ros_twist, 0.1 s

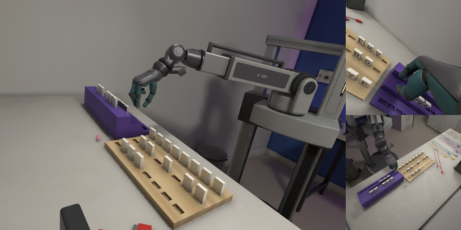R 582 -420 948, 8 -3 -100, 94 -33 9, 19, tips 15 31 122, 24 64 123, 6 65 123, -9 31 78, -18 32 70. Base. Camera 1192 92 1200, -81 -49 -33, -56 81 17

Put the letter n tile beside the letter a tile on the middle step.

twist: {linear: {x: 0.063, y: 0.257, z: -0.022}, angular: {x: 0.01, y: 0.08, z: 0.03}}
gripper: {position: 0.019}
thumb: {thumb_x: 0.000, thumb_y: 0.000, thumb_z: 0.000}
index: {index_x: 0.000, index_y: 0.000, index_z: 0.000}
middle: {middle_x: 0.000, middle_y: 0.000, middle_z: 0.000}
ring: {ring_x: 0.000, ring_y: 0.000, ring_z: 0.000}
little: {little_x: 0.000, little_y: 0.000, little_z: 0.000}
cmd_vel: {linear: {x: 0.000, y: 0.000}, angular: {z: 0.00}}
